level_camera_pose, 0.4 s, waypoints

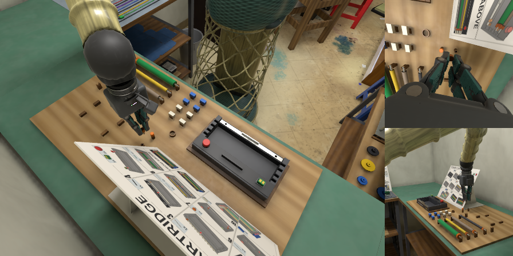R -146 472 301, 0 100 -1, -75 0 -66, 11. Camera 585, 1 85 52, 100 -1 0
R464618325500600499425500434011

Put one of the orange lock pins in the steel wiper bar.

R503617322500600499429500429000
